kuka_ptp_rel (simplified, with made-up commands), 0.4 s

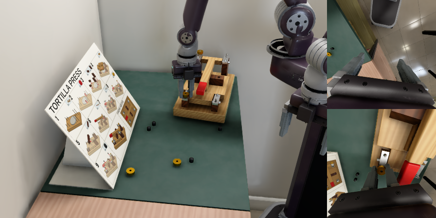R joints 55 24 38 104 0 13 -105, 245 -450 952, 0 0 -100, -77 63 0, 24. L joints -31 10 33 104 0 32 31, 350 15 1056, 0 0 -100, 0 100 0, 94. Torso joints 820. Base. Camera 1078 224 1602, -61 -57 -56, -68 73 -1

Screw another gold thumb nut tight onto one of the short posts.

R: PTP_REL {A1 -0.20, A2 -0.15, A3 0.27, A4 -0.17, A5 -0.17, A6 0.14, A7 51.58}
R: GRIP(0.5)
